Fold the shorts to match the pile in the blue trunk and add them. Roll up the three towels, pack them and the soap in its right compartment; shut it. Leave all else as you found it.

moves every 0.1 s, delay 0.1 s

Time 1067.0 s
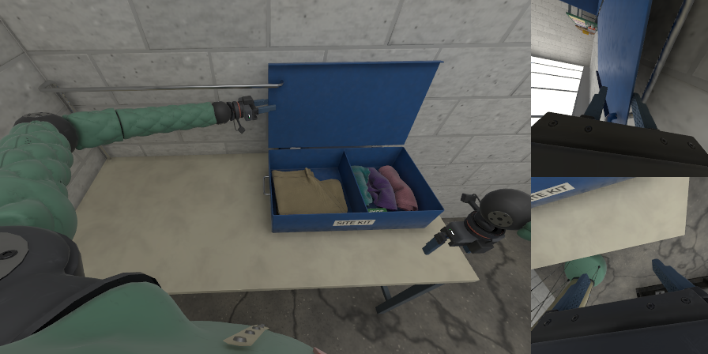C550 R629659314500600500600500504110e692567209 L507626454595502532468504595042e364588354 E520549

L479499494
R500498498 L467499493
L462500494
L465503493500501500500
L468507491500501501510
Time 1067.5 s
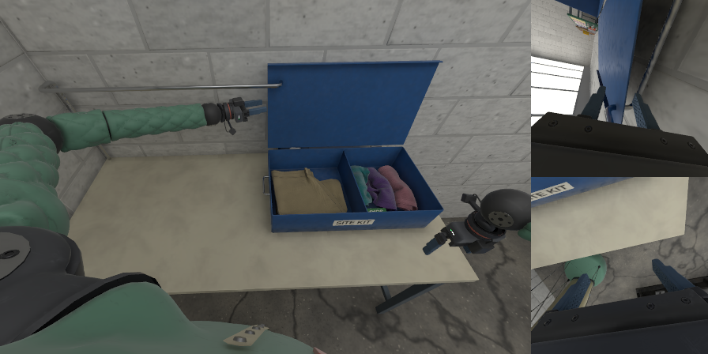C550 R629659314500600500600500504110e692567210 L496626452595502532468504595048e357586350 E520549

L475512488501503502500
L480518484501504503509
L487520481501505504500
L489523480500506505509
L491523480500506505500
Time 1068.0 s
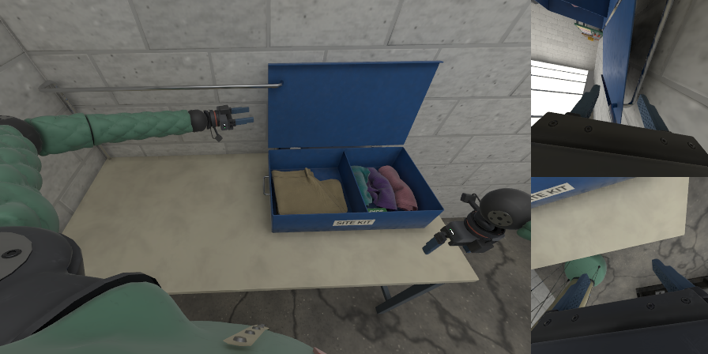C550 R630659314500600500600500504110e692567210 L484634445596506527473502596067e350583344 E520549

L493524481500506505509
L495525481501506505500
L496526482501506505506
L498526482500505505500e507500507
L499525481500504505505e507501507
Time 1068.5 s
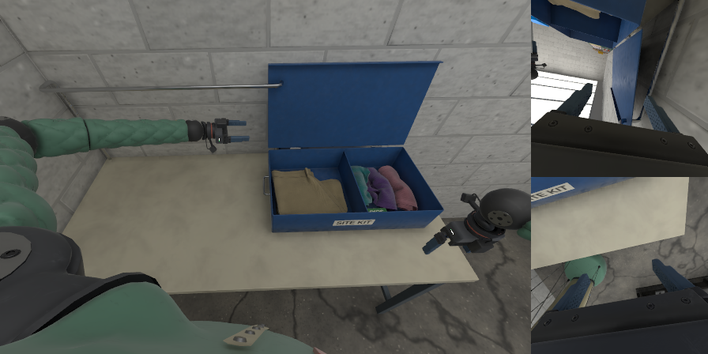C550 R630659314500600500600500504110e692567210 L481648436598514517483500599091e349583344 E520549

L501524480500504506500
L502526479499504506505
L504524480499504506500
L505525479499504506505
L507525480500503506500
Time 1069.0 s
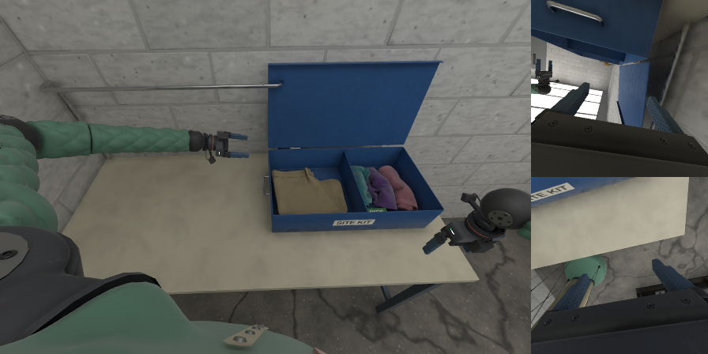C550 R630659314500600500600500504110e692567210 L481661427597524509490499600101e350583345 E520549

L508525481500503505503
L509525483500503505500
L510527484500503505500
L514527488
L517527493500501502500
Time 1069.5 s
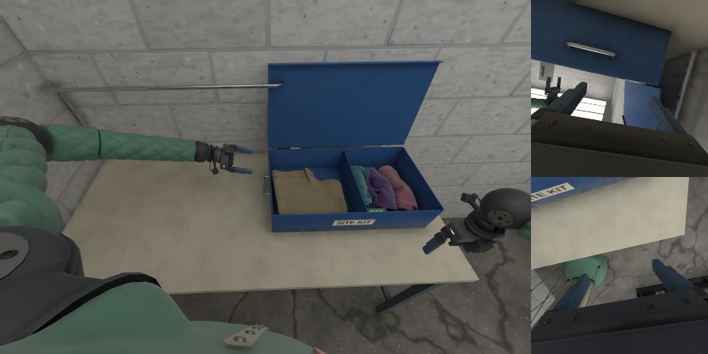C550 R630659314500600500600500504110e692567210 L486675418594533504496499600109e353586347 E520549

L523523497
L526518499
L522511499
hold
hold
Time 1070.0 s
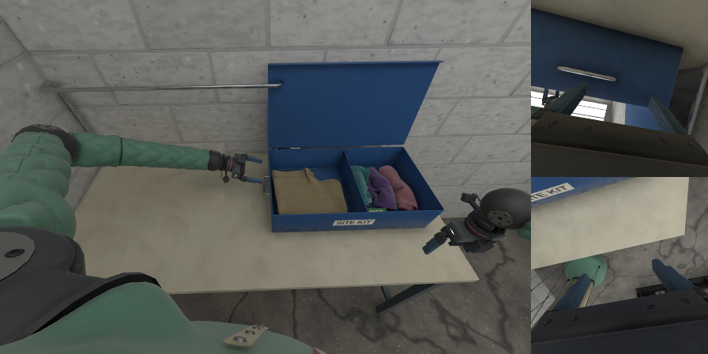C550 R629659314500600500600500504110e692567210 L497687416594534503497499600109e362595351 E520549

hold
L503500499
L508501499499499500500
L511502499
L510501499
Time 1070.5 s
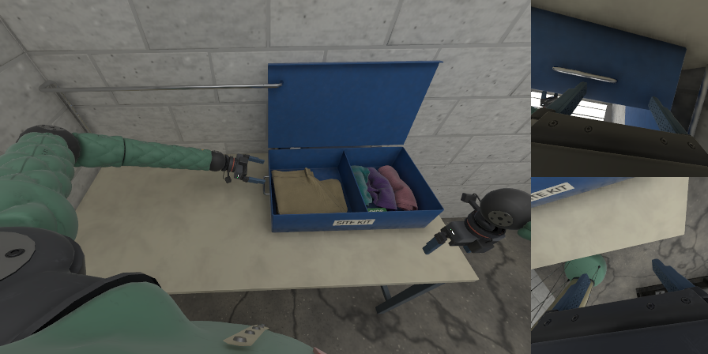C550 R630658314500600500600500504110e692567210 L499687417594534503496500600109e364595352 E520549

L507500498
hold
hold
hold
L501499500
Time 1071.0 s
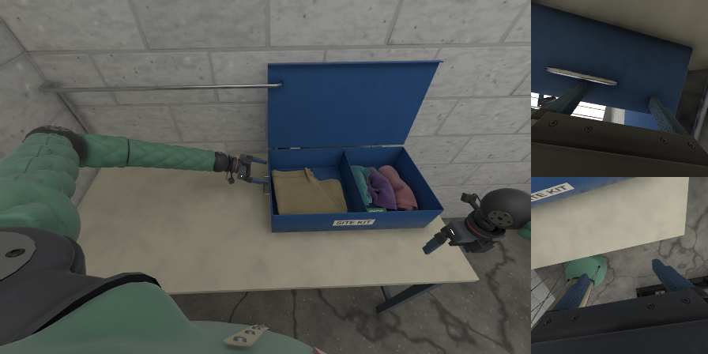C550 R629659314500600500600500504110e692567210 L501688416594534504496500600109e365596353 E520549

L504499500
L506499500
L506499499
hold
hold
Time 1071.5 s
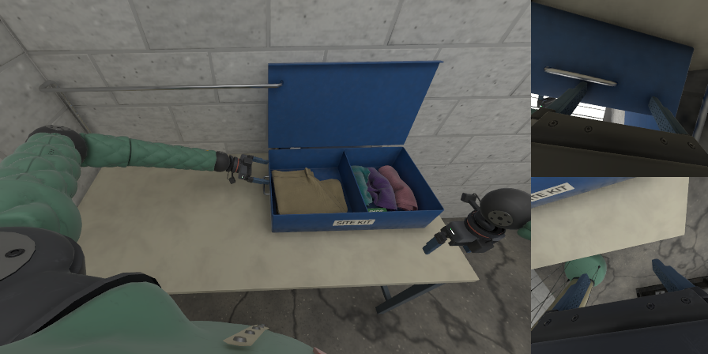C550 R630659314500600500600500504110e692567210 L503688416594534503497500600109e366597353 E520549

hold
L506497499
L508497499
L510498499
L511498499
hold
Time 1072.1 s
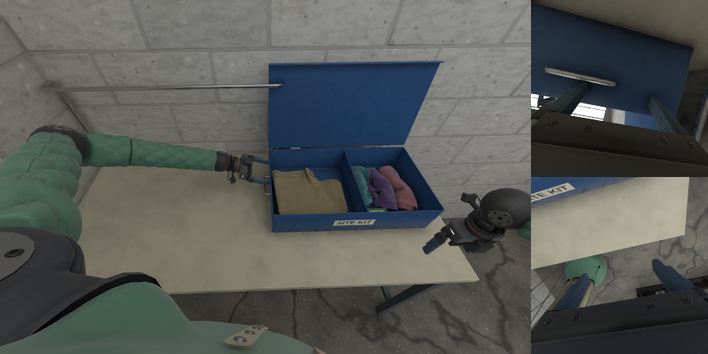C550 R630658314500600500600500504110e693567210 L503688417594535503497500600109e367597354 E520549

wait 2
L512497498
L514497498
L515497498
L517496498
hold
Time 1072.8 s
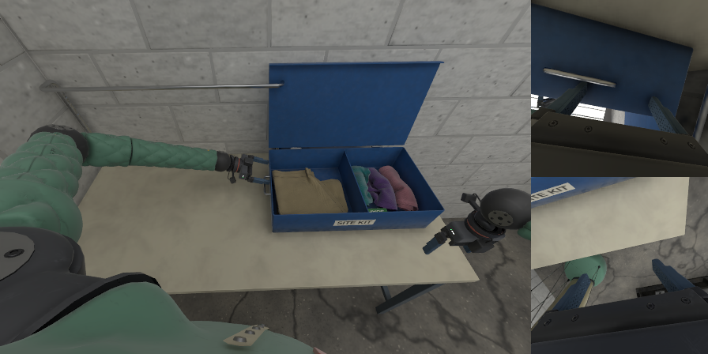C550 R630658314500600500600500504110e693567210 L504688417594535503497500600109e368597354 E520549

hold
L518497498
L520497498
L521496498
L522496498
L519497498
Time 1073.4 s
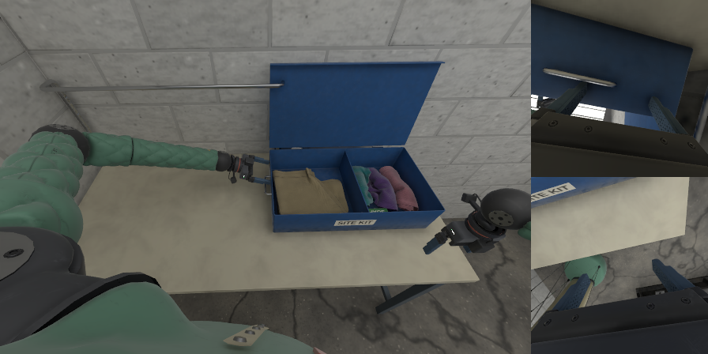C550 R631658314500600500600500504110e694567210 L505688417594535503497500600109e369597355 E520549

hold
hold
L513496498
hold
hold
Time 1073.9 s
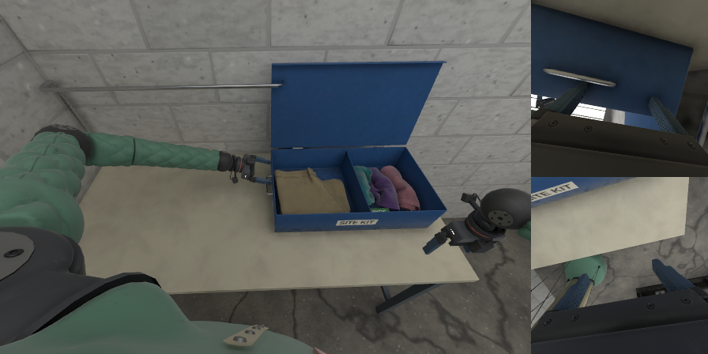C550 R630658314500600500600500504110e693567210 L506688417594535503497500600109e369597355 E520549

L514497498
L515497498
L517497498
L518496499
L518496498
L518496498
hold
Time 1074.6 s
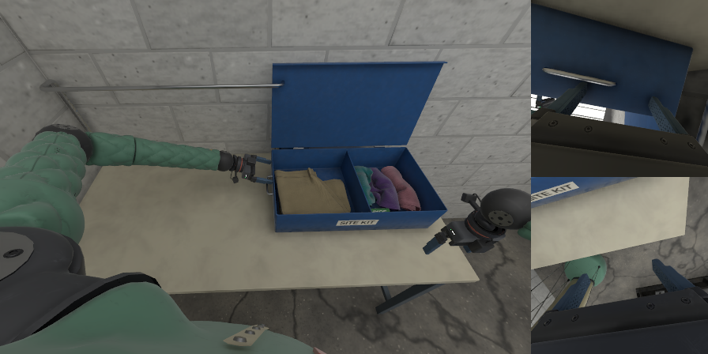C550 R630658314500600500600500504110e694567210 L507688417594535503497500600109e370597355 E520549

hold
L519496498
L520496498
L522496498
L519497498
hold
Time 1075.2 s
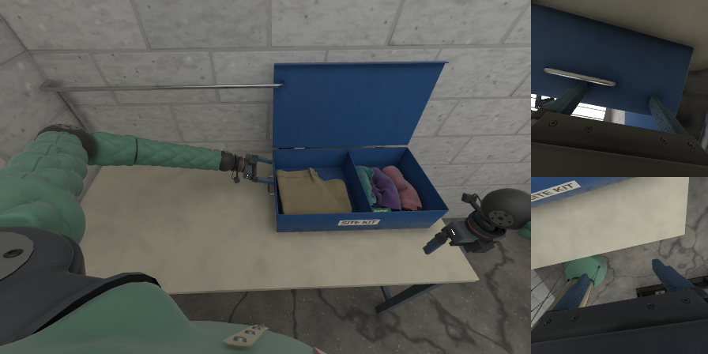C550 R631658314500600500600500504110e693567210 L509688417594535503497500600109e371597356 E520549

hold
hold
L516497498
L518497498
L521496498
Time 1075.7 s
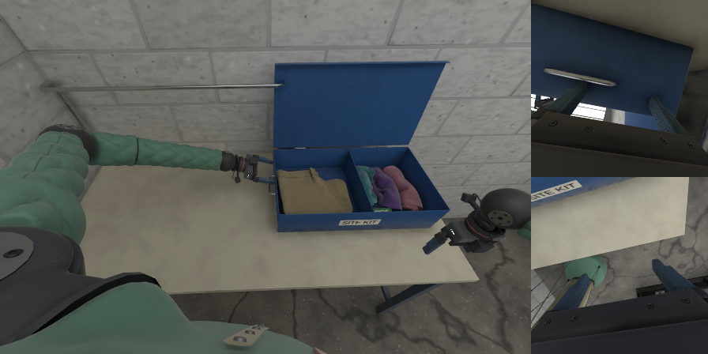C550 R630658314500600500600500504110e693567210 L509688417594535503497500600109e371598356 E520549

L524496498
L526496498
L524497498
L521497499
L520497499
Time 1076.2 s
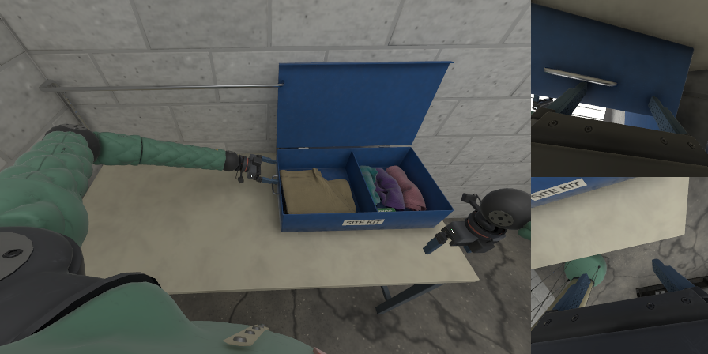C550 R630659314500600500600500504110e693567210 L513688417594535503497500600109e374598357 E520549

L520497498
L520497499
L519499496
L520497497
L522499496
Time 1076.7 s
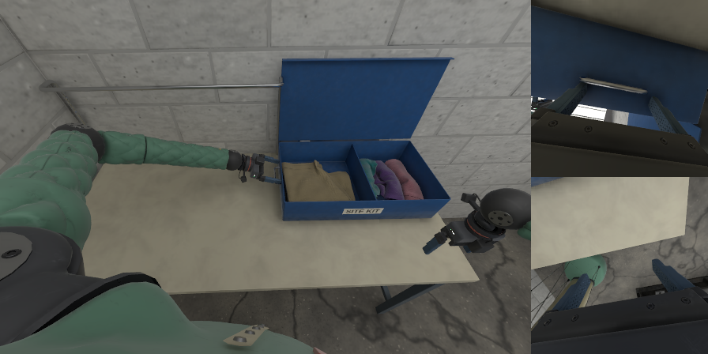C550 R630658314500600500600500504110e693567209 L516688418594535502498500600108e376599358 E520549

L524504494501498500503
L526505493
L528503496
L530499498
L532498496
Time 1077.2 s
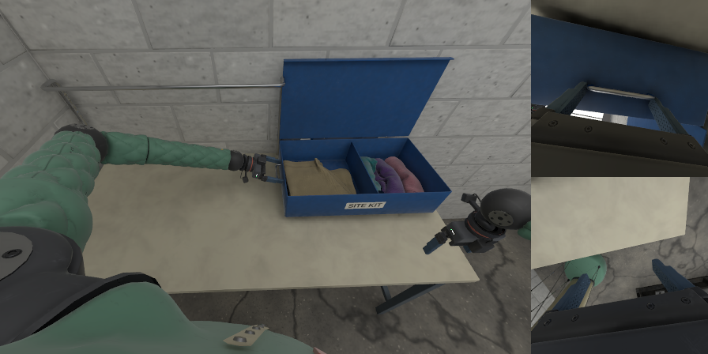C549 R631658315500600500600500504110e694567210 L518688419594534503496501600110e378600359 E520549

hold
hold
hold
hold
L502499500500500500500 B500500500
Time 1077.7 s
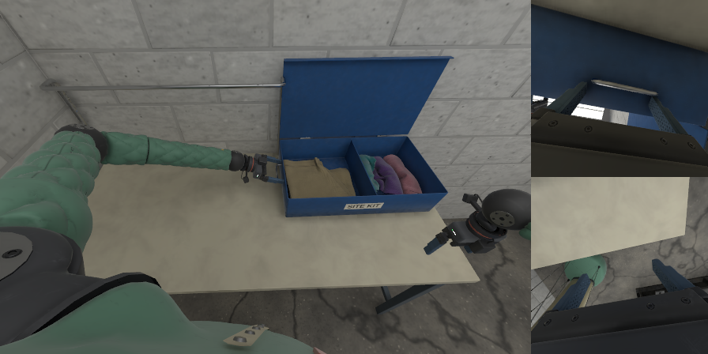C550 R632658314500600500600500504110e695567209 L519688418593535505495500600110e378599359 E520549

hold
hold
hold
hold
hold
